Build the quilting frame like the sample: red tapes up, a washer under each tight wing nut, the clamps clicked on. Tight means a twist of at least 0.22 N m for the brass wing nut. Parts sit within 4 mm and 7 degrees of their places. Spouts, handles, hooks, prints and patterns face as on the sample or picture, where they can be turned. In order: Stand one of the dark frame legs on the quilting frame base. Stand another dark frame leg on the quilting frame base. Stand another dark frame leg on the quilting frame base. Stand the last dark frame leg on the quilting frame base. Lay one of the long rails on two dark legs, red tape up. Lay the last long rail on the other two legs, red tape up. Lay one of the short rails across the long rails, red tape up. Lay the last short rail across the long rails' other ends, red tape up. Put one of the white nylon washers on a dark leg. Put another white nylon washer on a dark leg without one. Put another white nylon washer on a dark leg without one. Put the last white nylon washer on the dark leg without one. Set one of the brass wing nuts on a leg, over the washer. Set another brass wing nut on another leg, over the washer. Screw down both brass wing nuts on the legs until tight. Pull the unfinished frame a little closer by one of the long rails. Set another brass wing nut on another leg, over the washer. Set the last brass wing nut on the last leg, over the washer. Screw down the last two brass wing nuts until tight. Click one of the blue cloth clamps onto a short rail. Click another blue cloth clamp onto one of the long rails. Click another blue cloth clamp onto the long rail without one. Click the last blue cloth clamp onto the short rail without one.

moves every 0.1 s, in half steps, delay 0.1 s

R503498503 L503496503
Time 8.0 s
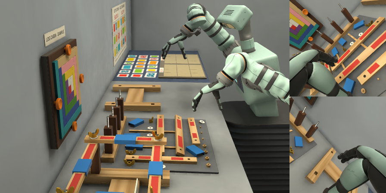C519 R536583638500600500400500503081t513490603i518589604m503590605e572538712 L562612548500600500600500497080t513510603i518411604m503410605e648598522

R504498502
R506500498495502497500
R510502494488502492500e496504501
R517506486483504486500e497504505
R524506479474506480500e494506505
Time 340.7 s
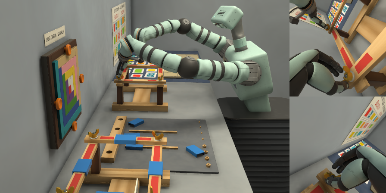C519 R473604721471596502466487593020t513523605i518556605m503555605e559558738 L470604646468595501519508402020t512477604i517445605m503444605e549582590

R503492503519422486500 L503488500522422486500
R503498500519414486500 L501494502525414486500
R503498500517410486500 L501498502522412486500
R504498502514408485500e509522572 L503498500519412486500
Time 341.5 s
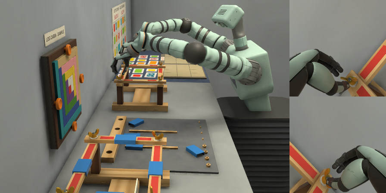C519 R475603720484599502403485482021t513523604i518556605m503556605e564565769 L471603646486599501599514500021t513478604i517444605m503444605e554565592

R507500505516410510500 L504498502516408510500
R508500503518410511500 L507498502518410511500
R507500502520410511500 L508498501520410511500e489482581
R506500500523412512500 L507498499522408510500
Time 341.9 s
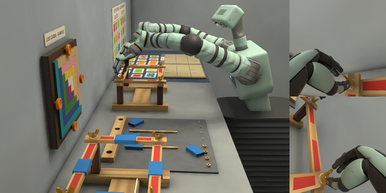C519 R475603721474597502439485422021t513523604i518556605m503556605e563576774 L471603646476597503574517565021t513478604i517444605m503444605e552559606

R506500500526412512500 L507498502523410512500
R506500500530412511500 L507500502526412512500
R506500500530418511500 L507500502528416510500
R506506500522442507500 L507506502521442506500e497518566
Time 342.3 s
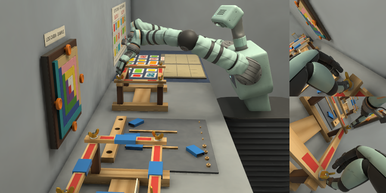C519 R475604722464593502501502400021t513523604i518556605m503556605e556581763 L471603646466594502515503599021t513478604i517444605m503444605e550560623

R506512498512470505500 L506514500511472504500e498508547
R506518498507490502500 L506516500504488502500e499508530
R504520499502506499500 L506518500499504498500e498508510
R502512499485540495500 L502512496485540495500
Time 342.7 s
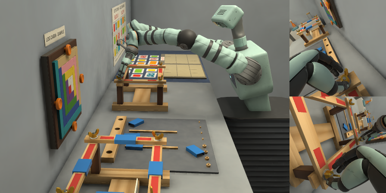C519 R475608722463593502512507401021t513523604i518556605m503556605e555582760 L472607647465593502504499600021t513478604i517444605m503444605e551560628

R502502496471576491500 L500502494474576491500
R503494495468592491500 L503496497471592488500
R502494496470596489500 L502494499473596487500
R499494496471596488500 L500496497475596487500
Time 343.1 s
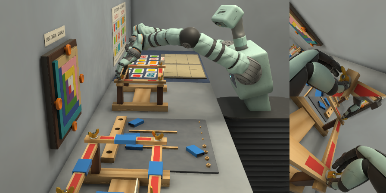C519 R475609721472596503450488414022t512522604i518556605m503557605e561582774 L471608646474597502564516575022t514478604i517443605m503444605e553556613

R497494497473596487500m500498500 L497496497478596487500i501501500e506518418
R497494497477596488500 L497496497481596487500t498499500
R497494497478598490500 L499496498482598489500
R499496498481598493500t501500501 L499496498485598498500
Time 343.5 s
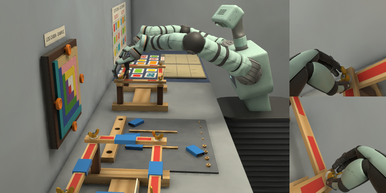C519 R475608720483599502405484474022t512522604i518556605m503557606e563571772 L471608646485599500599515509022t513478604i518443605m503444605e554561595

R498496501483598496500m501498500 L502498499487598506500i500502500
R500496500483598504500 L502498499485598510500t499499500
R503496500484598512500t502501500m500498499 L502496499483596514500
R503496503482598516500 L501496502482596516500
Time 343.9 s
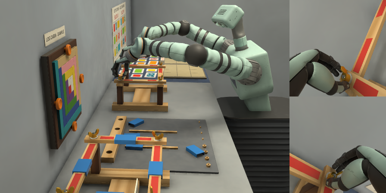C519 R474608720481598501414483548022t512521605i518556605m504556606e560564759 L471608646478598500576517437022t513478605i518444606m503444605e555572584

R503496503479598516500t502502499e477490406 L503498500478596514500
R504498502476598515500e481494399 L504498502475594514500e468546539
R505496503473596515500 L504498505473594515500
R505494503473588515500t501502499 L505496506472586514500
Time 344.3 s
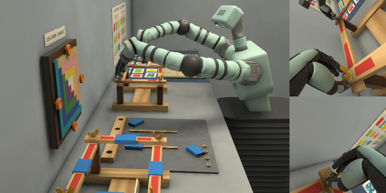C519 R473608721470595501471490595021t513522605i518556605m504556605e556562740 L470607646467594501513506401021t513478605i518444606m503444605e549581590

R508500503474580512500e485534415 L507498505472578511500
R508500503481558509500t501502500e491530428 L507498505478558508500
R506496500491526505500e496520459 L507500505490528504500e488508550
Rt501503500 L507498502
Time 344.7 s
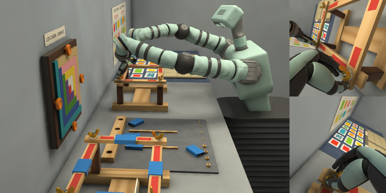C519 R473608721464593502514503599021t513522604i518556605m504556605e555566728 L470607646462592503471491405021t513478605i518444606m503444605e545581603

hold
hold
R504498502507480496500t501501500m500499500 L506498500506478498500t499498499i500501499
R506498500515460493500 L506498500513460494500
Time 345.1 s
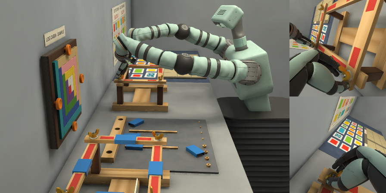C519 R473608721465594502508501600020t513523604i518556605m504556605e555565729 L470608646463593502477493403021t512477605i518445605m503444605e545583601

R506498498516454491500t500501500 L506498500518454493500t499499500i500499500
R504496499515454493500t499499500m500501500 L503496500519454494500t501501501
R503480500513458494500 L503478500516460494500
R503464500510460494500 L504464502515460493500t501501500
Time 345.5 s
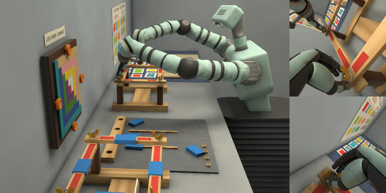C519 R474606721470595502473489596020t513523604i518556605m504556605e558559737 L471606646467594502511506401021t512477605i518444605m503444605e548583591

R503472500515442490500 L503472500518438490500
R503490500519422486500 L503488500525414486500e524466466
R503498500519412486500 L503496500527404485500e520454480
R504498502518410487500 L503496500525400483500
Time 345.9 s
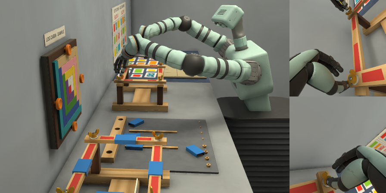C519 R474603720478598501426483565021t513523604i518556605m504556605e561557751 L471603646476597501566517426021t513477604i518444605m503444605e554575584

R503500503517410486500e509524569 L503498503522400483500
R503496503514410485500 L501496502518398484500
R506498500513408494500 L504496502518396493500
R507500502512408505500 L506496500517396501500
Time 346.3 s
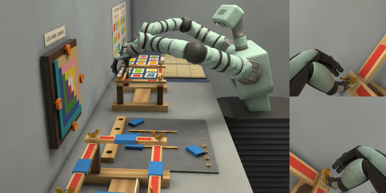C519 R474603720486599502401486500021t513523604i518556605m504556605e563563766 L471604646485599502599515497021t513477604i518444605m503444605e554564591

R507500502514410509500 L506496500518398508500
R507500502516410510500 L507496502519398513500
R505500503519410510500 L507498502522398513500
R505500503520410511500 L507498502525398513500
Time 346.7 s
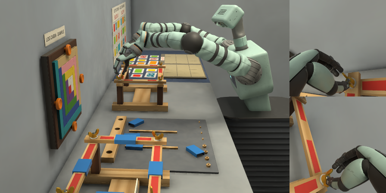C519 R475603721477597503426484435021t513523604i518556605m504556605e564574774 L472603646475597503570516569021t511478604i518444605m503444605e552559607

R507500502523410512500 L505498503529398512500
R505500503526412512500 L507500505530406511500t503499500
R504500502529412512500 L507506505521436509500
R504500499530418511500 L506514500510468505500t501500500e496516541
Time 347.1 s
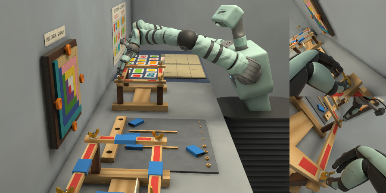C519 R475604722467594502486497401021t513523604i518556605m504556605e558581767 L472604647465594502512502599021t513478604i518444605m503444605e550560624

R507504496523444509500 L505518496506488500500e498510523
R507512496514472504500 L505526496500504497500t499500500
R502520499506488500500 L502526499485540492500
R497524497499504498500 L496524498474576485500t496499500i499498501
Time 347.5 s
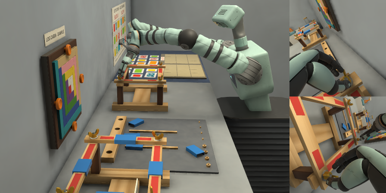C519 R476606722462593501514507401021t513523604i518556605m504556605e554582760 L472605647465594501519506598020t517477604i519445605m503444605e551559624

R495514494488540495500 L495524497471592482500t494500500
R496502495474576491500 L497522497473596484500t494500500
R499496496467592489500 L497520497477596483500t495500500e505516414
R498494494468596488500 L496520495479598481500i498498502e503524421
